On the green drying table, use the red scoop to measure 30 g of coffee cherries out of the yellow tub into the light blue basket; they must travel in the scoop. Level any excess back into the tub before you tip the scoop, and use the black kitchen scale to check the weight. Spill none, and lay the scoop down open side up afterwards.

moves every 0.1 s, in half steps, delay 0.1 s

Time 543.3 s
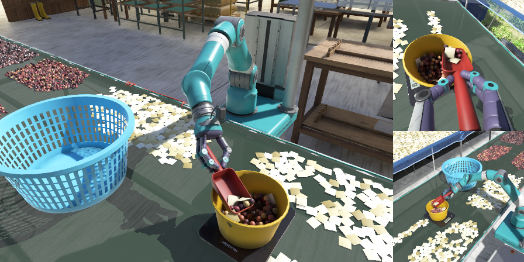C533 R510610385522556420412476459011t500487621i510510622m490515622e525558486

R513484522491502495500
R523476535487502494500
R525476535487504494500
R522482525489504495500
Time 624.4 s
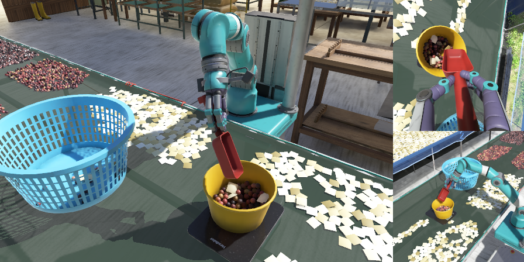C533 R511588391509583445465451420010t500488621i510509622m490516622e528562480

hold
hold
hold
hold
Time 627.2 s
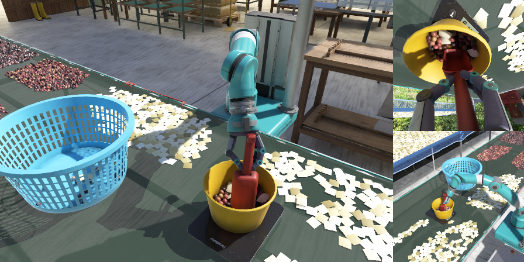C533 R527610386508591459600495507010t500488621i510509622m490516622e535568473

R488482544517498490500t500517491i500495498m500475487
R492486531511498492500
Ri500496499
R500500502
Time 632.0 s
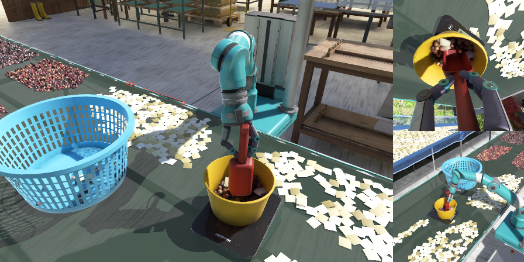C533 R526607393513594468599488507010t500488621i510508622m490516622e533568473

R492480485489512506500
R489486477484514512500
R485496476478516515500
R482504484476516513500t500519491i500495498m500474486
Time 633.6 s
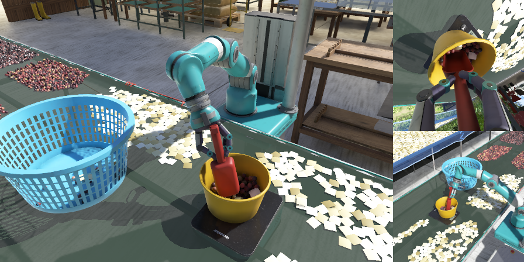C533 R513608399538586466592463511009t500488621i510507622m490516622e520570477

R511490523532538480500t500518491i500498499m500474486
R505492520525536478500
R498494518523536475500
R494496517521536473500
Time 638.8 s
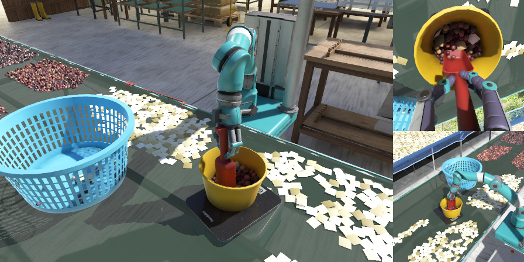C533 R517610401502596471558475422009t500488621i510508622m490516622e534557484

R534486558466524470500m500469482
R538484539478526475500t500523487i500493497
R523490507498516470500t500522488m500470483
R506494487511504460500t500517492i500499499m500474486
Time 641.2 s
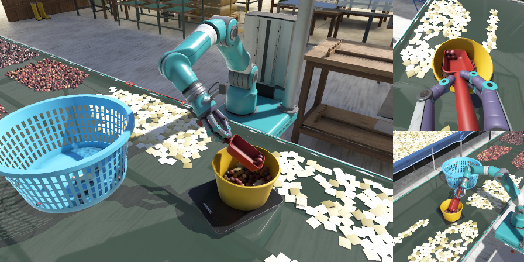C533 R518606411559569458456485412010t500488621i510509622m490516622e520558489

R498500502500508500500
R499502506503530504500
R499502508503550508500
R501502504505558509500t500517492i500497499m500474488
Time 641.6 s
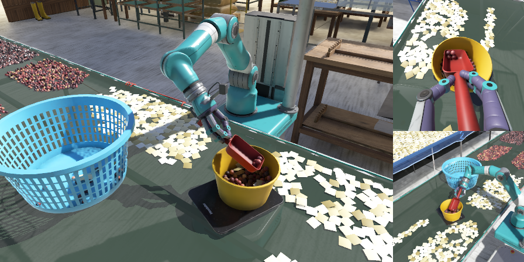C533 R518606411552570452444485418010t500488621i510509622m490516622e524552495

R500502498507558507500t500520490i500495498m500473486
R501502496509558507500t500522488i500493497m500471485
R499502492509556507500
R494502485509548507500t500521489
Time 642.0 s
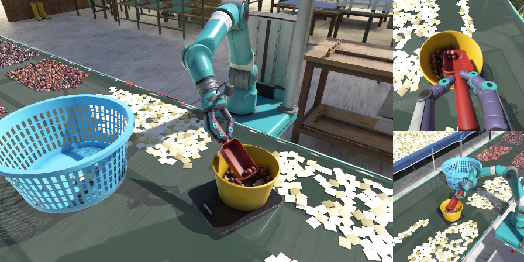C533 R517607410525575439417485447009t500488621i510508622m490516622e533546502

R487502476507536505500i500494498m500472485
R477500467502522502500t500516492i500498499m500475487
R470498460500512500500t500513494i500501500m500477489
R466500458
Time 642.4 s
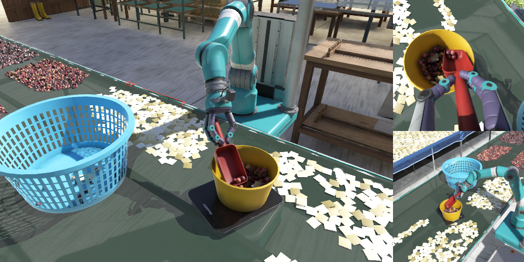C533 R514607405510578438407484466009t500488621i510508622m490516622e533548498

R469500462
R476500471498502500500t500515493i500498500m500475488
R484496486496502499500t500519490i500495498m500473486
R493490505487498496500t500521488i500493497m500471484
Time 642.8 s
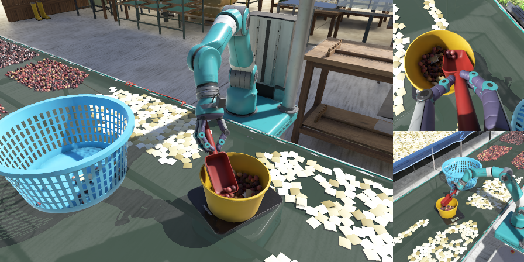C533 R508607398509578438407484468010t500488621i510508622m490516622e530552493

R497484521481494493500m500471485
R500482530477496491500t500515493i500499500m500475488
R500482532477498491500m500476488
R498484531477498491500
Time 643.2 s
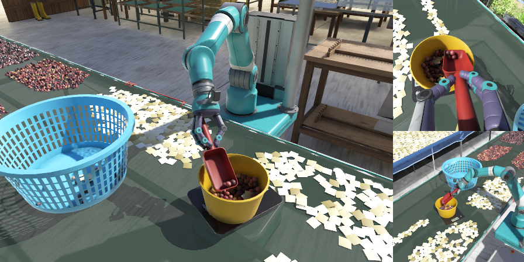C533 R508604402514568428407485467009t500488621i510508622m490516622e530548500

R496486529478498489500
R496490529478500489500
R495490525483500492500
R496494515490500497500
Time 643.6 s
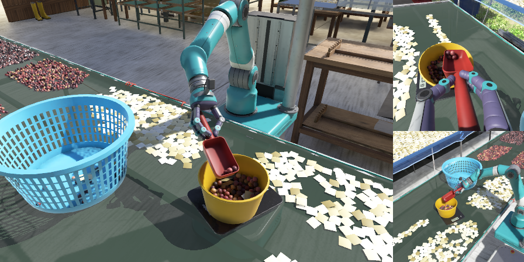C533 R507601408519555418406486469009t500488621i510508622m490516622e530545506

hold
hold
Rt500514494i500501500m500476489
hold
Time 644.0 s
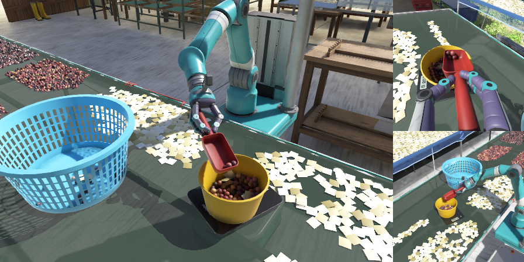C533 R507600409519552417406486470009t500488621i510508622m490516622e530545506

R500498500
R492478501496502503500
R482454502493506505500
R460430503489512510500
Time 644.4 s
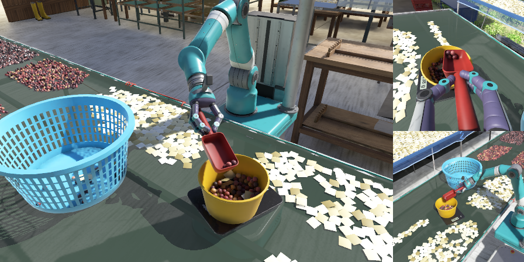C533 R506597409518551416406484471010t500488621i510509622m490516622e531545508

R440418504489516512500
R422420505489520512500
R410428506491524511500t500517491i500497499m500474487
R402440509493528509500t500520490i500495499m500473486
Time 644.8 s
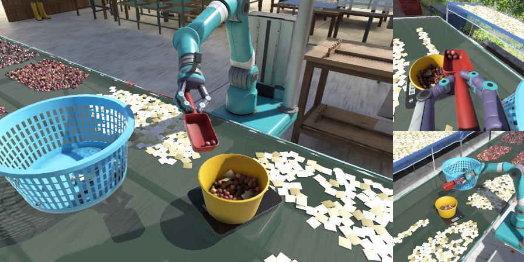C533 R492582410504546411404476483010t500488621i510509622m490516622e530544511

R399448512495530507500t500522488i500493497m500471484
R395458514495530505500
R391466517497530505500m500470484
R390476519497530505500i500494498
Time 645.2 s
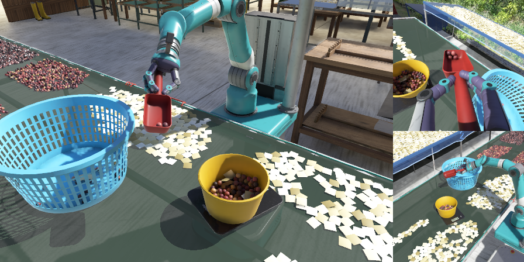C533 R471571412484543411404471504009t500489621i510508622m490516622e525546509

R388484523498530502500
R388492525498530500500
R389502527498530500500
R391514531498530500500t500521489i500495498m500471485
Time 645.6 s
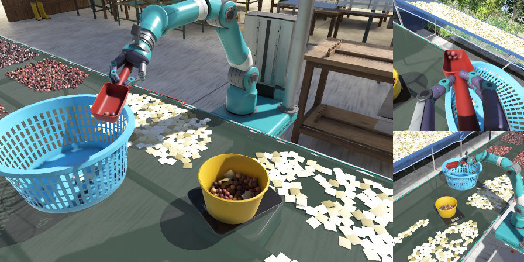C533 R447568417465542416407470524009t500488621i510508622m490516622e517550506

R391526533500530498500
R395538532499528496500
R401550532501526494500t500520490
R413566530503522494500
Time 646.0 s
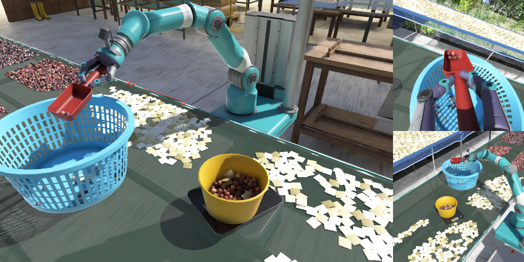C533 R425574424450542424413473542009t500488621i510508622m490516622e506557504

R425578526505520491500
R446576517505514491500
R465564509505508495500t500515493i500500501m500475488
R482538504516492512500t500513495i500502501m500477490
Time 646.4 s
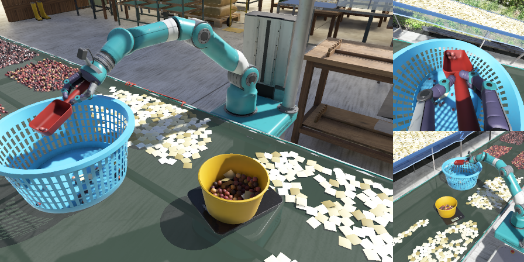C533 R411589429444548432417476551009t500488621i510508622m490516622e498565501

R494516501531476532500
R500502500546462554500
R502498500556452567500
R502498500560446573500t500514493i500499499m500476489
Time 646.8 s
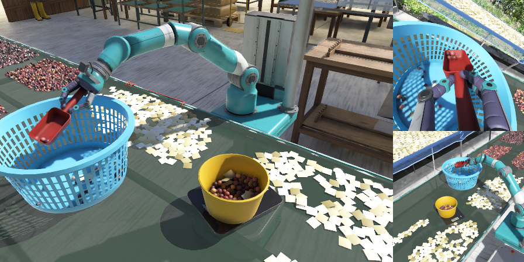C533 R409593430444549434421444525010t500488622i510509623m490517623e498566501

R500500500563444574500t500516492i500498499m500475488
R500500500560446573500
R500500500558450567500
R500500500551456562500t500516492i500497499
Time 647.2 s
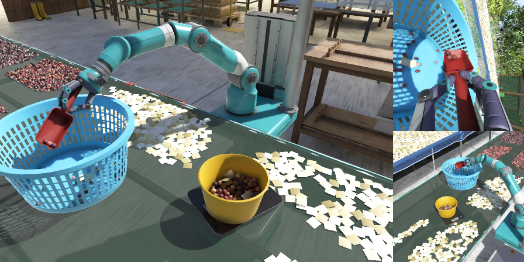C533 R409593429444549433461413469010t500488622i510509622m490517623e498566501

R500500500546460554500
R500498500541464549500
R500500500538468543500
R500500500531472538500
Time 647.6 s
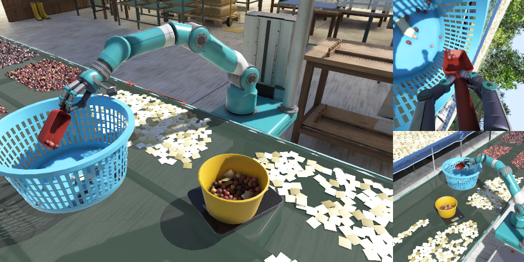C533 R409593429444549433506422437010t500488622i510508622m490517623e498566501

R502500500527476533500t500514493i500499500m500476489
R500498502522480525500t500510496i500502501m500479492
R500500500517486518500m500479491
R500500500510492511500
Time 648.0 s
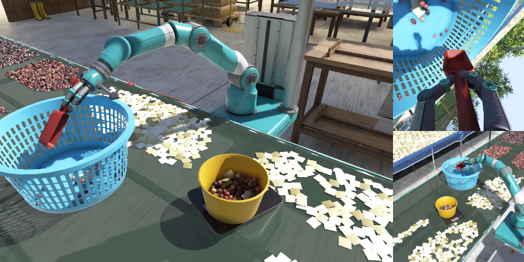C533 R409593430444549433533439428010t500488622i510509623m490517623e497566501

Rm500480491
hold
hold
Rt500510496m500481492
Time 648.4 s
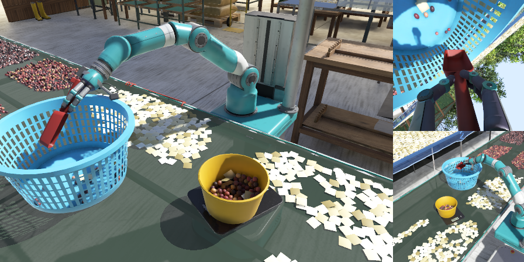C533 R409593429444549433536442427010t500488622i510509623m490517623e498566501

hold
R505492495493504493500
R516480486484510484500t500509496
R531462474470518472500
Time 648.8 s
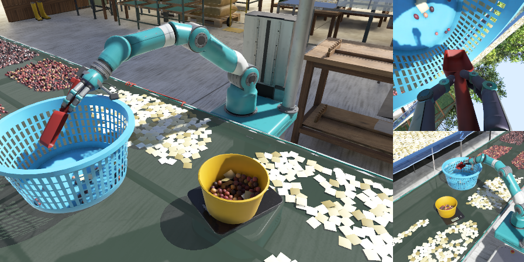C533 R410592429444549433533439428010t500488622i510509623m490517623e498566501

R544450466460522461500
R550444465455524452500
R552442465453526450500t500512495i500500499m500480492
R546448468460524455500t500514494i500498499m500478491
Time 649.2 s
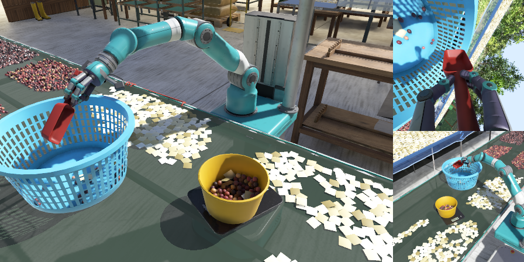C533 R419582422447545428501416446011t500487622i510509623m490516623e504561500

R539458475467518464500t500516493i500497499m500477490
R524474485479510477500t500517492i500496499m500476489
R511488494490504489500
R502496500497500496500i500497499
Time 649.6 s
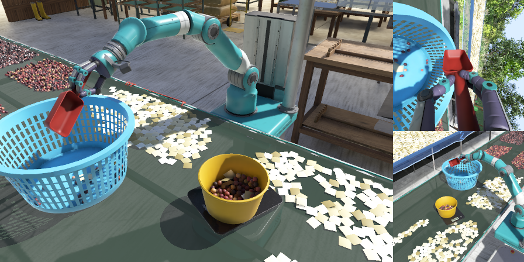C533 R426574417448542425476409465010t500488622i510508622m490516623e507559500

Rt500516493i500498499m500477490
Rt500515493m500478490
Ri500499500m500479491
R502496502t500514494m500478491
R519478507496500499500m500477490
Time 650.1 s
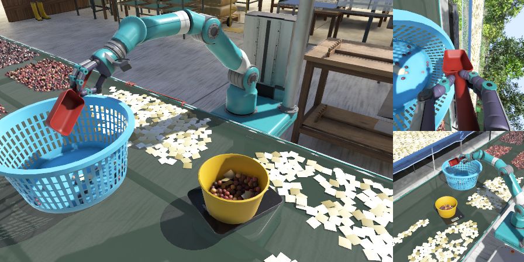C533 R426574417449542425475409466010t500488622i510508623m490516623e507559500

R541456517491502495500
R567436531488502489500m500480492
R586434539488500484500t500512495i500501500m500482493
R604460540488498473500t500510496i500502500m500483493
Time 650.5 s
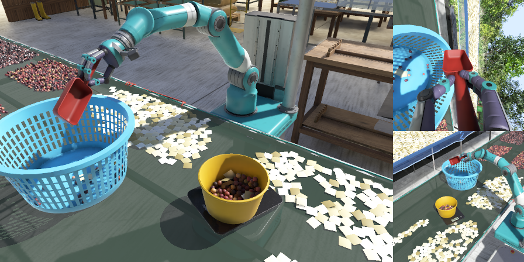C533 R436564422450540423471409472010t500488622i510508623m490516623e518549507

R610498536493498465500t500511496i500501500m500481492
R602544526500496456500t500513495i500499500m500479491
R589578516505494451500t500514494i500498499m500478490
R576600508509494450500
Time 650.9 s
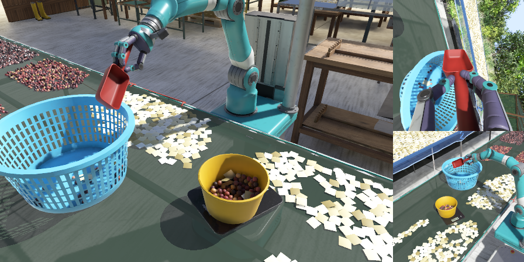C533 R458567428463548421449418475010t500488622i510509623m490516623e530543516

R571610504514494452500t500513494m500481492
R569610505516494451500t500512495i500500501
R568608509516496451500m500479491
R568604513516496451500
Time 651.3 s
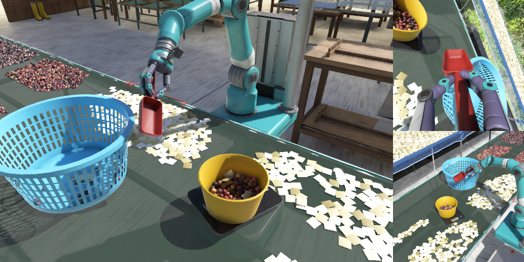C533 R473589430485564424425443466010t500488622i510509623m490516623e530543516

R573602514518496451500i500500499m500482493
R577600518520498451500t500511495m500483493
R575594516518498455500t500510496i500501500
R551586501512496472500m500481492
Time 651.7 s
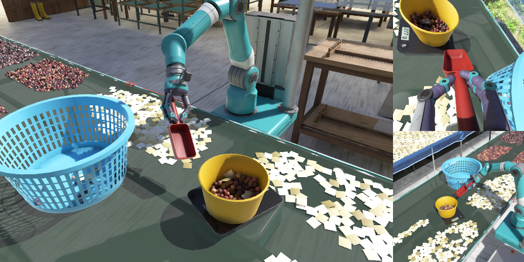C533 R489610433510573433412475460010t500488622i510509622m490516623e527544512

R524576483505496489500t500512495i500499500m500479491
R512558472502494498500t500511496i500501500m500480492
R510534470500494500500t500509496m500482493
R504514467500494502500t500508497m500484494
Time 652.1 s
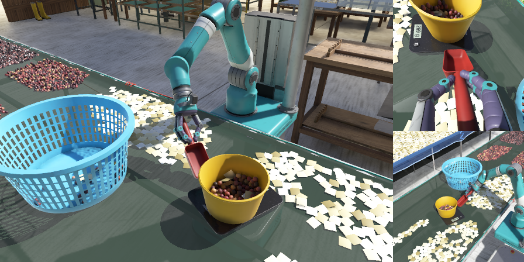C533 R494624430518575436411485457011t500488622i510509623m490516623e523548505

R499504462500492500500
R494500454500490500500m500483493
R489500447498490500500t500509496m500482493
R488500445498490500500
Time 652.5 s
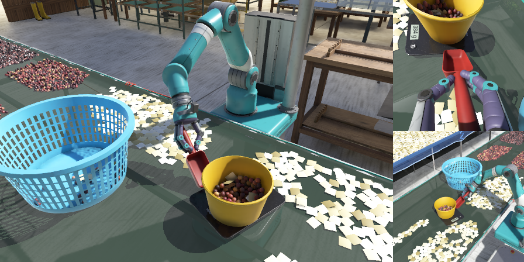C533 R494625421522575438414485451011t500487622i510510623m490516623e519552499

R489500447498492500500t500510496
R493500450500492500500i500499500
R496500452500492500500t500511496m500481492
R498500454498494500500
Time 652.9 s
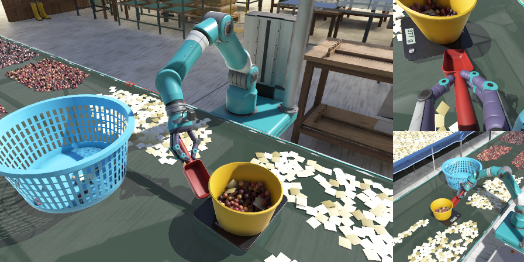C533 R492625411526575439418485445011t500487622i510510623m490516623e515559492

R498500456498494500500
R500500456498494500500t500512495i500499500m500480492
R499500462t500510496i500501500m500481492
R494494487t500511495i500499500
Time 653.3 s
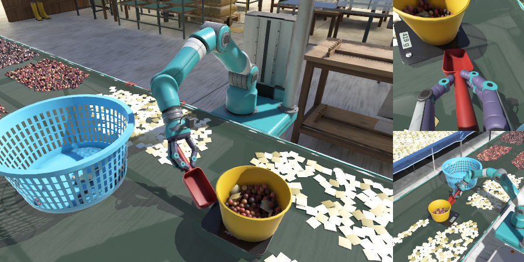C533 R492625402529574440420484442011t500487622i510509623m490516623e513565486

R490484514498504500500t500510496i500501500m500482493
R485474538495514497500
R486472548493520495500
R491482536493514495500t500509496
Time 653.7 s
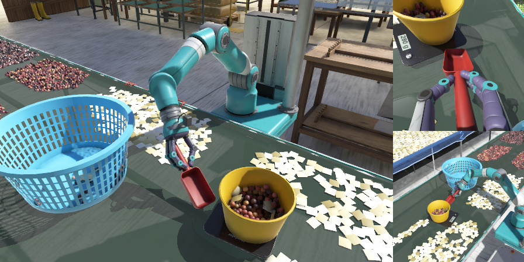C533 R490622405526573437417484447011t500487622i510510623m490516623e515559491

hold
R498500500
Rt500511495
Rt500512495i500499500m500482492
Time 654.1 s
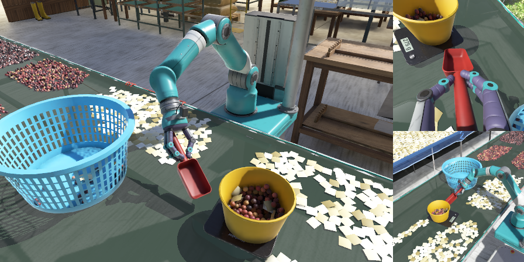C533 R489620408525571434414484451011t500487622i510510623m490516623e515558493

Rm500481492
R498514500491508495500t500512495
R492534501478522487500
R488546504470528484500
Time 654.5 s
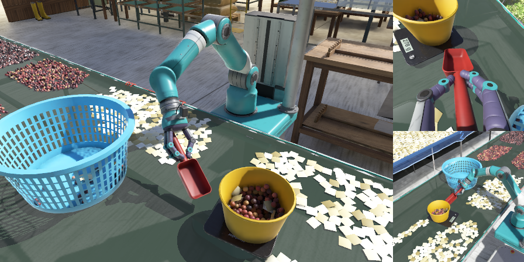C533 R489622408524567430412485455011t500487622i510509623m490516623e514558494

R486546504470528486500
R488544502472526488500i500501500
R492540499477522491500
R494538499481518493500
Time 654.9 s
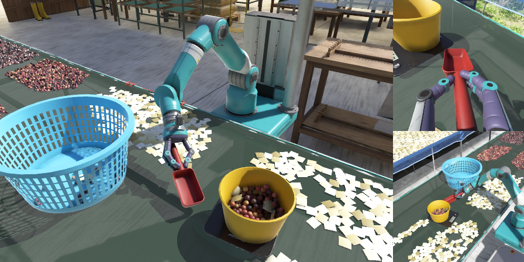C533 R486631408515549414404487475011t500487622i510510623m490516623e511560493

R496536499483514494500i500499500
R496534499485510496500
R498528498490506497500
R498520500494504499500
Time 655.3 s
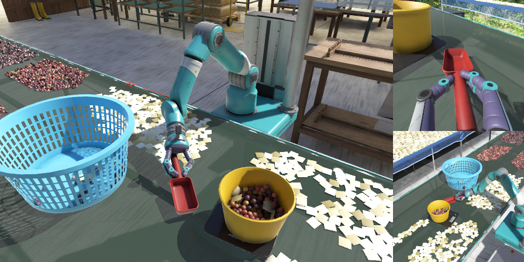C533 R485638408509539408402488485011t500487622i510509623m490516623e508565489

R500516502496502501500
R500514500496500501500
R500510500i500501500
R500506500498500498500
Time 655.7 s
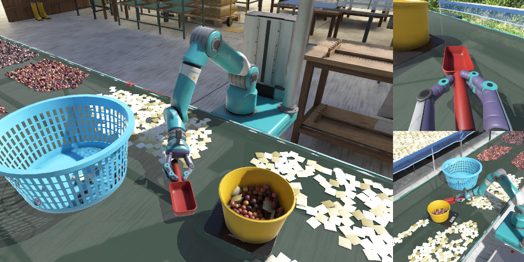C533 R485641408508536407402488487011t500487622i510509623m490516623e507568488

hold
hold
hold
Rt500510496i500499500m500485494
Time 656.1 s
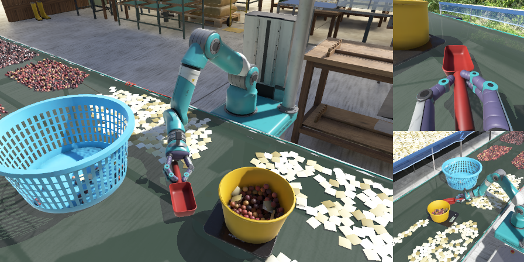C533 R485642408508535407402489487011t500487622i510510622m490516623e506568488

Rt500503499i500499500m500495498
Rt500499500i500501500m500501500
Rt500498500i500503500m500502500
Rt500497500i500504500m500503500
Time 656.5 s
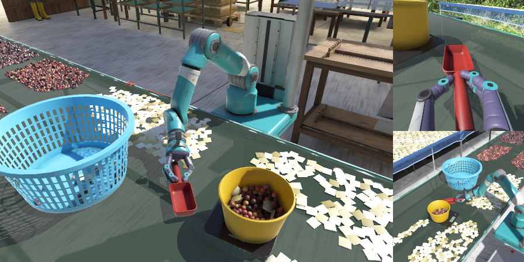C533 R485642408508535407402489487013t500486622i510510622m490518623e506568488

Rt500496500i500505500m500504500
Rt500488500i500514501m500511500
Rt500485500i500517501m500512500
Rm500508500
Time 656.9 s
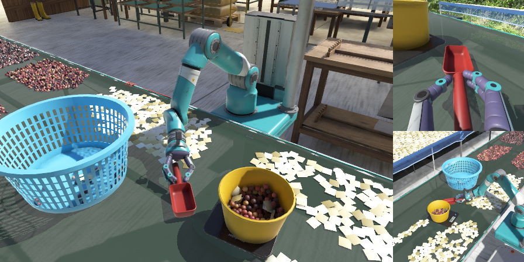C533 R485642408508535407402489487030t500477622i510519623m490525624e506568488

Ri500508500
Ri500504500
hold
hold
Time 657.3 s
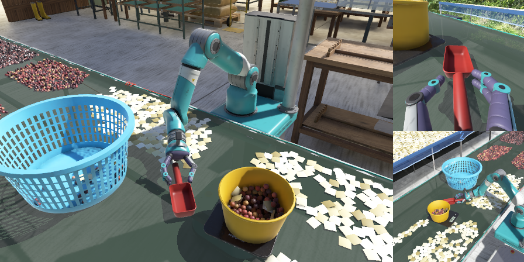C533 R485642408508535407402489487047t500469622i510530623m490530624e506568488

hold
R500490500
R500476500
R499458504504500501500
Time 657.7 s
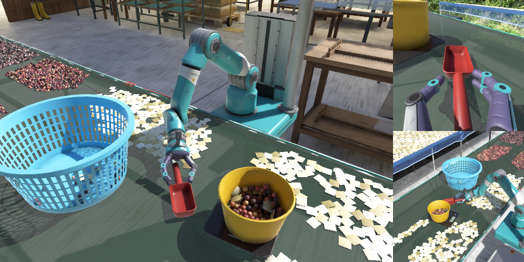C533 R485641408508535407401489487047t500468622i510530623m490530624e507567489

R497444510508500503500
R493428523517500504500
R492416533525500507500
R491410540529500508500
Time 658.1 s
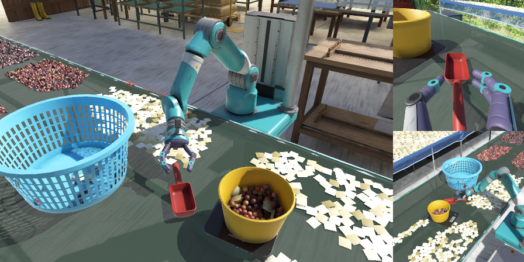C533 R484628411507543410402488486047t500468622i510530623m490530624e514556497

R489412540529500508500
R488430534525500507500
R491450523519500504500
R495474511512500500500
